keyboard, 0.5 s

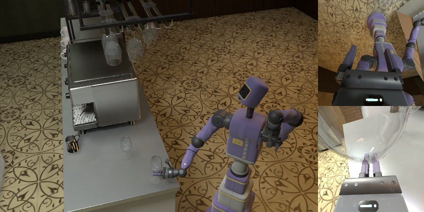R -66 1587 1334, -98 15 10, 11 1 99, 7. L 494 1073 1062, 1 100 1, -86 0 51, 68. Camera 1666, -1 61 79, 100 2 0

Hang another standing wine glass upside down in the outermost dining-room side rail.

R> d13 r104 s26 k19 q3 j17 x7
